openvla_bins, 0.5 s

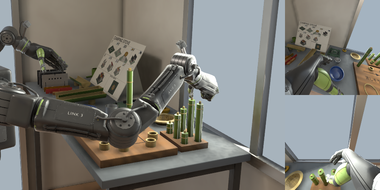R 198 -3 1471, -14 55 82, 98 -4 19, 40, tips 15 20 125, 24 74 125, 6 74 125, -10 40 67, -21 39 59. L -361 -111 1731, 56 81 -19, -57 20 -80, 96, tips 15 12 123, 21 -106 124, 4 -106 125, -13 -107 122, -28 -104 102. Base. Camera 582, 2 -96 -27

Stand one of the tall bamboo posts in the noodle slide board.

132 164 131 128 128 128 105 128 128 128 128 128 128 128 128 128 128 128 128 128 128 128 128 128 128 128 128 128 255 128 128 128 128 128 128 128 128 128 128 128 128 128 128 128 128 128 128
